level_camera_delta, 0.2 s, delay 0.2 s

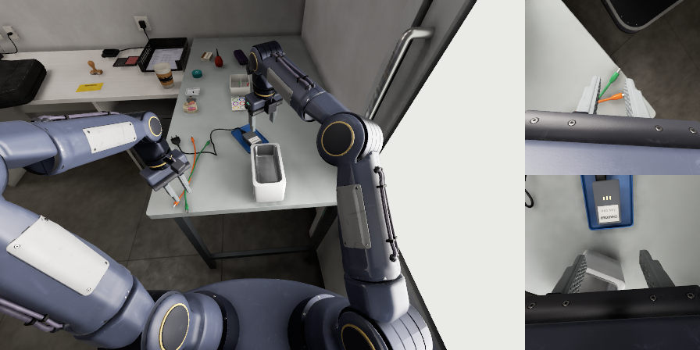R 1 472 588, -4 99 10, 83 -2 56, 70. L -238 532 343, 15 98 -13, -66 0 -75, 31. Camera 1423, 0 79 61, 100 0 0

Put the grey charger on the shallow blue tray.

R500500500 L495532498510533509497
